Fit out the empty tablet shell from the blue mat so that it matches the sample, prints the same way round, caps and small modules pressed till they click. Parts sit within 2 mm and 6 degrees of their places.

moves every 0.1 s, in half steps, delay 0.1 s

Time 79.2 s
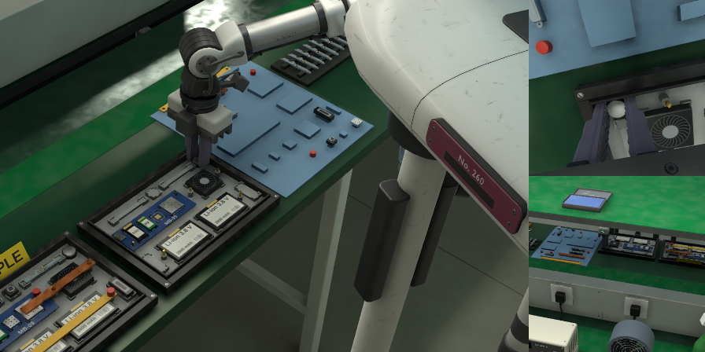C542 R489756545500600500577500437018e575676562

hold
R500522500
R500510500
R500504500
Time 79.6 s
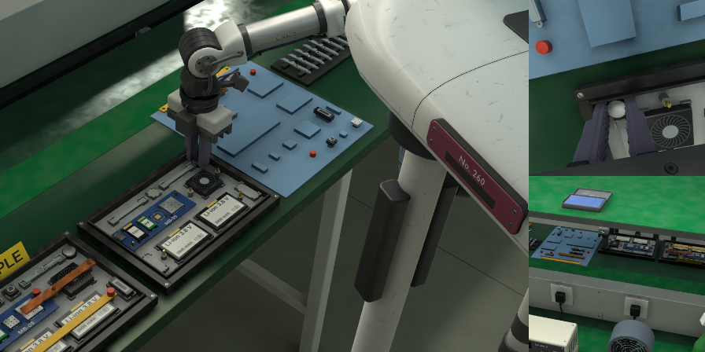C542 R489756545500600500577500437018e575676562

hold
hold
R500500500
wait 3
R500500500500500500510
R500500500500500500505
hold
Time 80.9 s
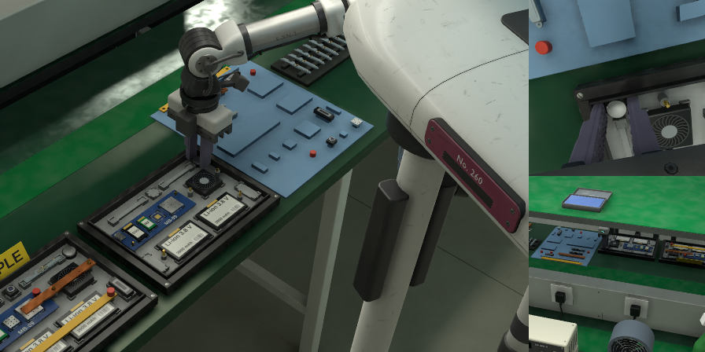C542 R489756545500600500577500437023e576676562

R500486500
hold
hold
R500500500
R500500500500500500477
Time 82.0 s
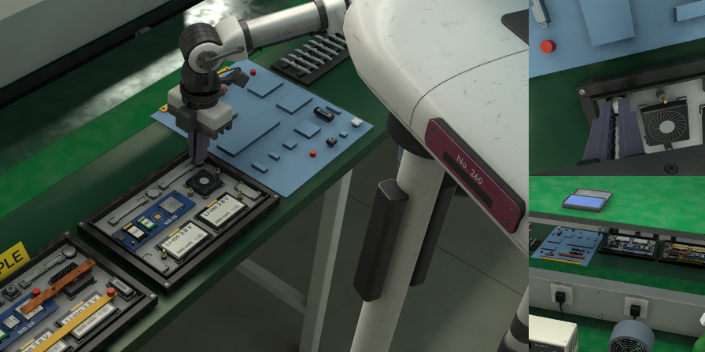C542 R489754545500600500577500437000e576675562

R500506500
R500512500
R500518500
R500520500
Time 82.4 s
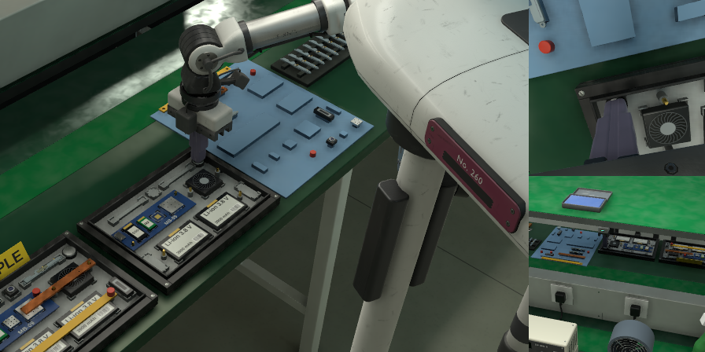C542 R489755545500600500577500437000e576676562

R500526500
R500532500
R500534500
R500532500
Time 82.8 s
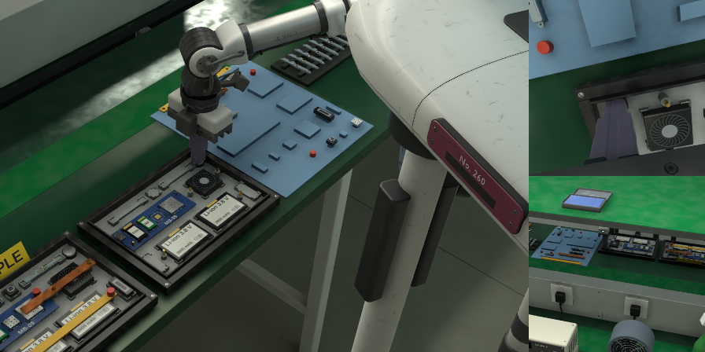C542 R489756545500600501577501437000e575676562

R500518500
R500502498
R500496498
hold
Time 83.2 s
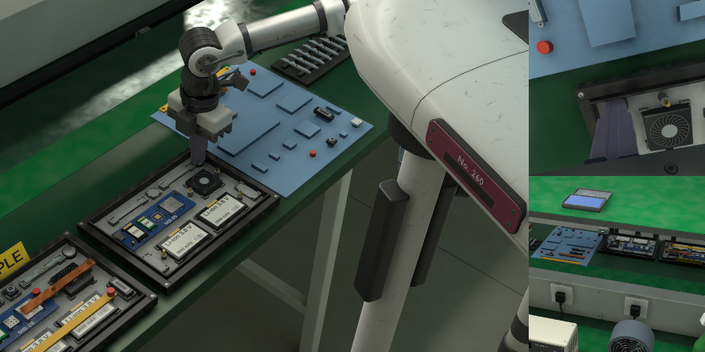C542 R489755545500600500577500437000e576675562

hold
hold
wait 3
R500500502
hold
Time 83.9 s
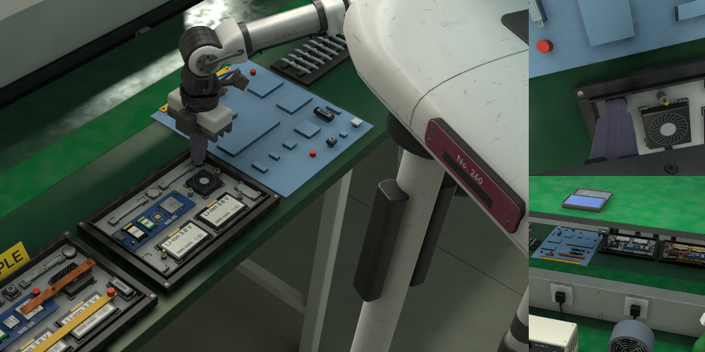C542 R489755545500600500577500437000e576675562

hold
hold
R500486500500500500527
R505472503
R526464511
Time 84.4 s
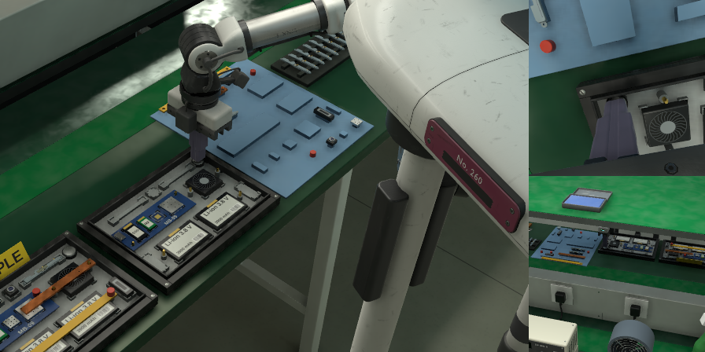C542 R489752546500600500578500437000e576674562

R552466525
R576474536
R593484543
R601492547
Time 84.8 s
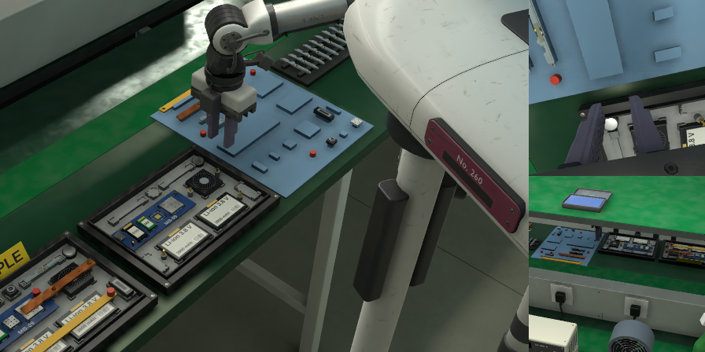C542 R504746553500600500577500437027e593669560

R601498547
R601502547
R601504547
R601506547
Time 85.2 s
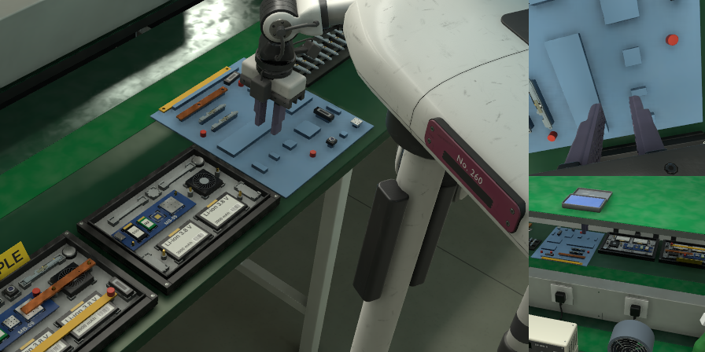C542 R525746563499600500577500437027e614668552

R601508547
R602508549e573508452
R600508549
R597510546
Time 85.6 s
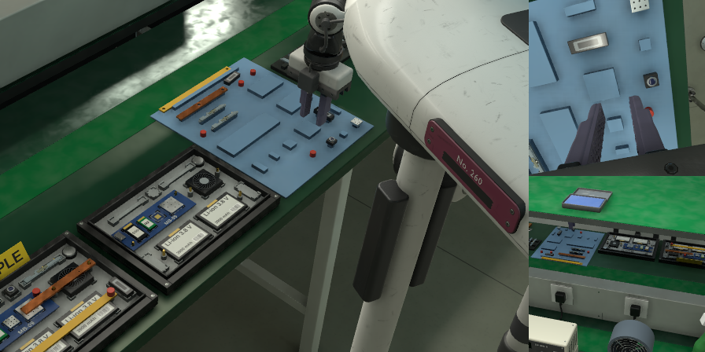C542 R546748573499600500577500437027e630669541

R591510543
R578510536
R560508526
R532506515
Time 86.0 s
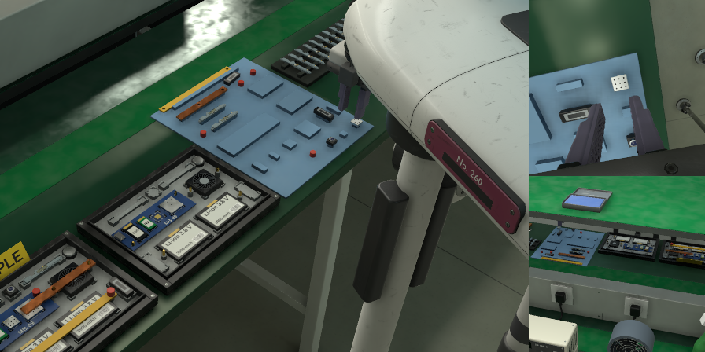C542 R563750581499600500577500437027e638670534

R509502506
hold
hold
R500514500
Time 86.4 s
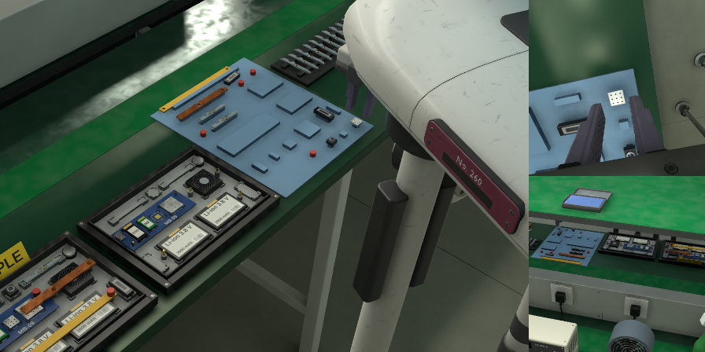C542 R564750581500600500577500437027e639670533

R500526500
R500528500
R500522500
R500514500
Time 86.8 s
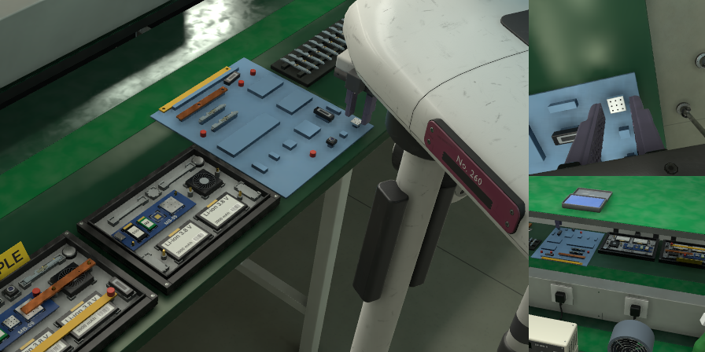C542 R564755581500600500577500437027e638673534

R500510500
hold
hold
hold
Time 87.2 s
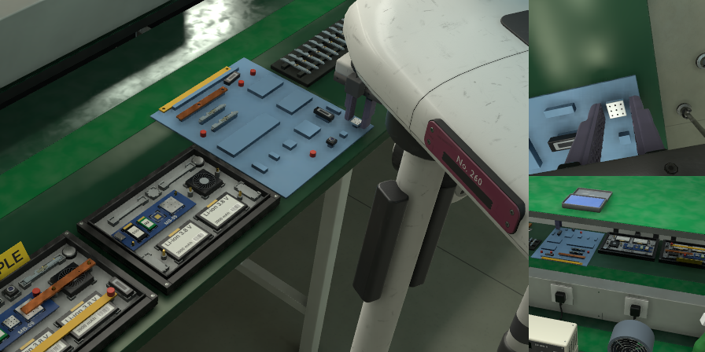C542 R564757581500600500577500437027e638674534

R500500500500500500473
hold
hold
hold
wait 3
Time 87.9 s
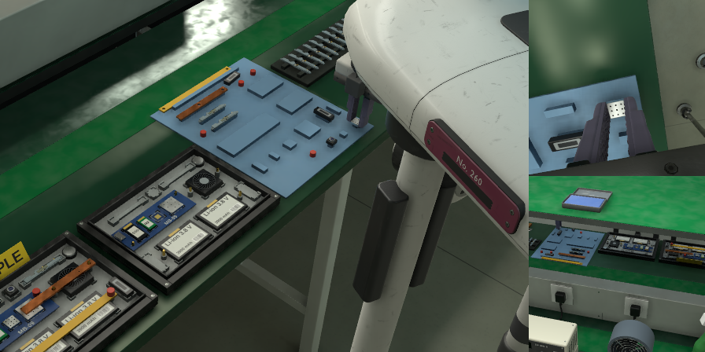C542 R564757581500600500577500437017e638673534

hold
R500490500
R500474500
R487462491
R469462473
R446468456
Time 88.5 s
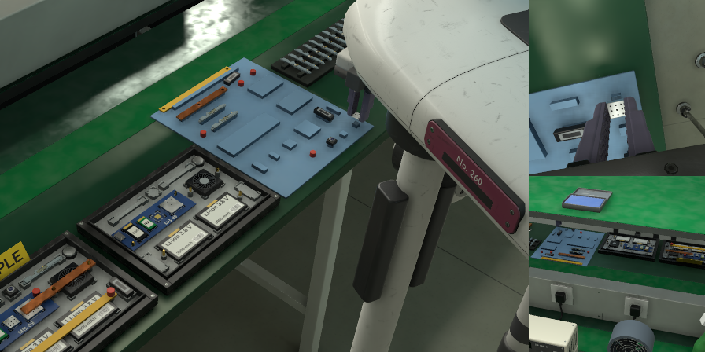C542 R562751580500600500577500437017e638670534

R428478443
R417486434
R414494431
R414496431e448502543
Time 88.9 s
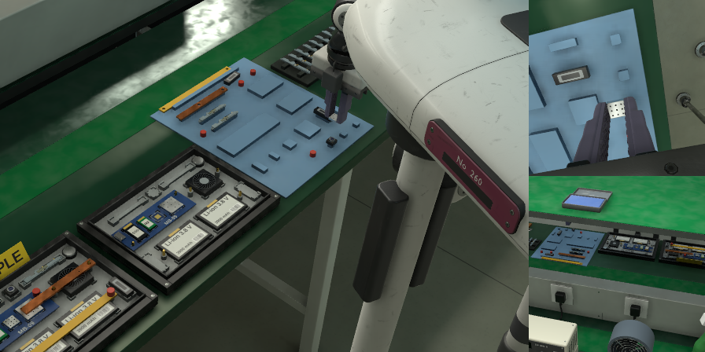C542 R547747568500600500577500437017e630667541

R416498432e444506544
R416500432
R416502432
R416502432
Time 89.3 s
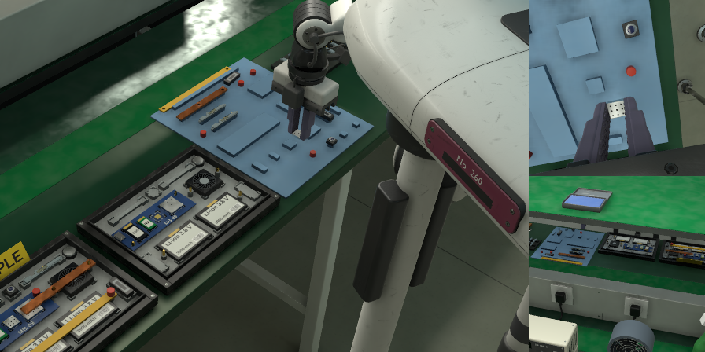C542 R529746553500600500577500437017e616667551

R416502432
R416504432
R414506431
R414504433
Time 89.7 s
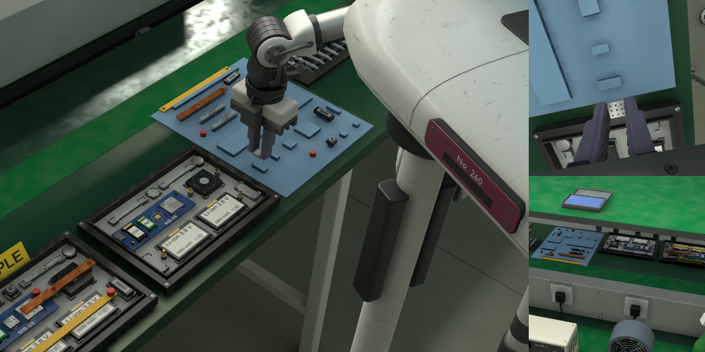C542 R511747539500600500577500437017e595668559

R415504434
R416506432
R416506432e387518506
R415506434e394520501
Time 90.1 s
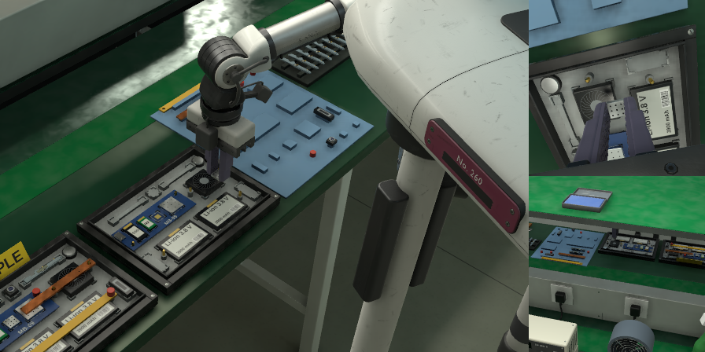C542 R494748524501600500577500437017e571671562

R419508437500500502500
R428508443
R442506452
R462502468
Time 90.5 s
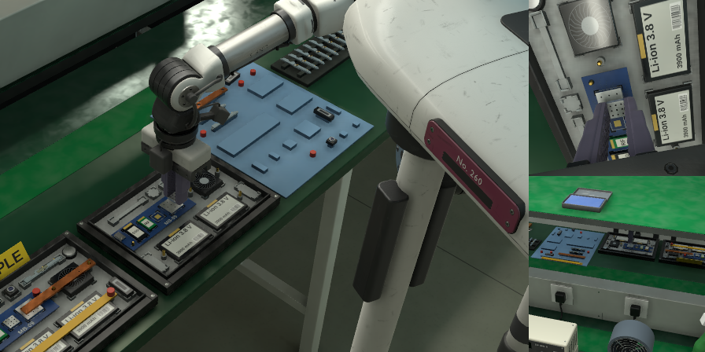C542 R478750511500600500577500437017e551673559

R482502486
hold
hold
hold
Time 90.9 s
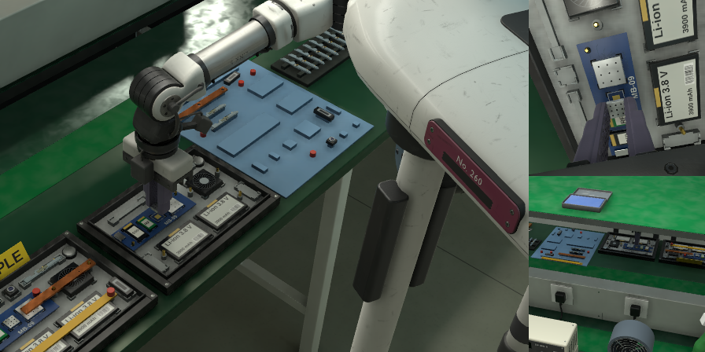C542 R474750508500600500577500437017e548674559

R500508500
R500516502
R500518502
R500516500
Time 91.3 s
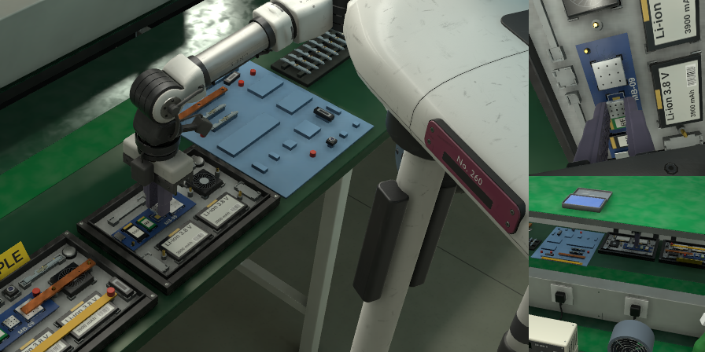C542 R474752509500600500577500437017e548675559

R498514500
R498514500
R500514500
R500514500
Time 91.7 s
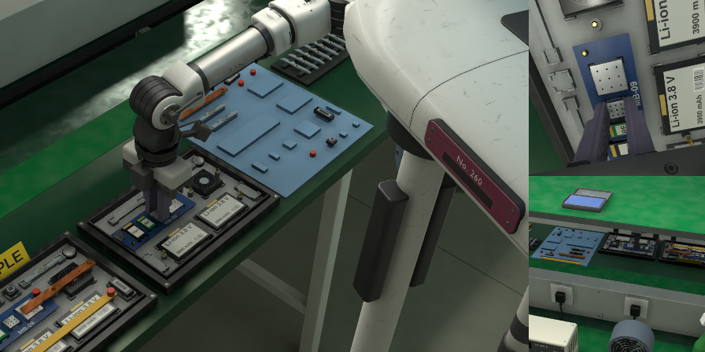C542 R474755508500600500577500437017e547676559

R500520500
R500526500
R500526500498502500500
R500522500
